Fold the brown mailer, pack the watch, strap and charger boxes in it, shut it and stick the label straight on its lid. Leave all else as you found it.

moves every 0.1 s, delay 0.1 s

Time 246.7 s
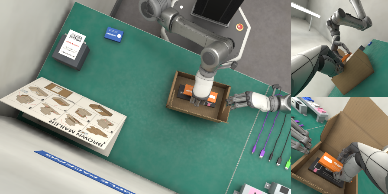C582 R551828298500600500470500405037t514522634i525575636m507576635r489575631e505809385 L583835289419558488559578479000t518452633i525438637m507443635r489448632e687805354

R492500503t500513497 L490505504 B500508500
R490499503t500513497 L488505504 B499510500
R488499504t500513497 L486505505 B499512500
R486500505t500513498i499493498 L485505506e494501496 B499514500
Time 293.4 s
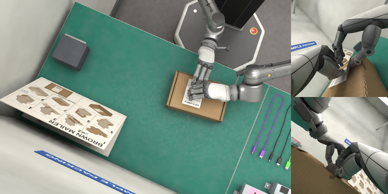C582 R550828308465546418488411455020t515531634i525566636m506567636r489567631e541819445 L544831298432572491573568490007t517458633i525435635m506434635r489434631e676809332

R500499504t500502500 L498518502t494536503
R501499506t501503500 L497517503t493538503
R502498510t501505499 L497516503t493540504
R503497515t501506499 Lt493541504
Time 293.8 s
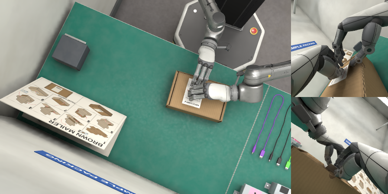C582 R550828309465546418488411455022t515528635i525566635m506567636r489567631e541819446 L544832298431572491573568490005t518455632i525435635m506434635r489434631e677809331

R504496519t501508498
R505495522t502509498 Lt493542504
R506495521t502510497 Lt492544504
R506495518t502511497
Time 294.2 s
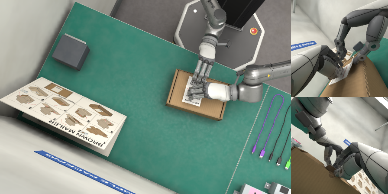C582 R551828313465546418488411456023t515528635i525566635m506567636r489567631e541818450 L544832299432573492573568491003t518454631i525435635m506434635r489434631e677809332

R505496514t502512497
Rt502512497
hold
Rt502512496
